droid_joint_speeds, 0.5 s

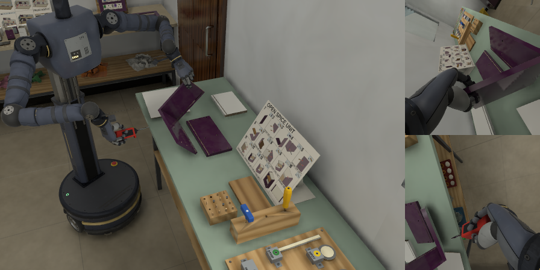R joints 54 44 -61 97 -99 71 -58, 537 -100 1050, -5 90 -44, 24 -41 -88, 15, tips -1 35 120, 20 45 118, 7 85 128, -7 91 122, -29 76 110. L joints 36 72 -43 121 43 -61 15, 515 351 1081, 19 35 -92, -89 46 -1, 10, tips 17 -33 124, 23 -58 125, 10 -58 125, -10 -43 56, -22 -42 51. Torso joints 843. Base. Camera 1642 -879 2086, -50 60 -63, 76 65 1

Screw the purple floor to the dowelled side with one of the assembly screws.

[0.42, -0.32, -0.11, -0.54, -0.12, 0.28, -0.60, 1.00, 0.000, 0.000, 0.000, 0.000, 0.000, 0.000, 0.000, 0.000, 0.000, 0.000, 0.000, 0.000, 0.000, 0.000, 0.000, 0.00, -0.55, -0.41, 0.51, -1.24, -1.00, 0.14, 1.00, 0.000, 0.000, 0.000, 0.000, 0.000, 0.000, 0.000, 0.000, 0.000, 0.000, 0.000, 0.000, 0.000, 0.000, 0.000, 0.000, 0.000, 0.000, -0.002]
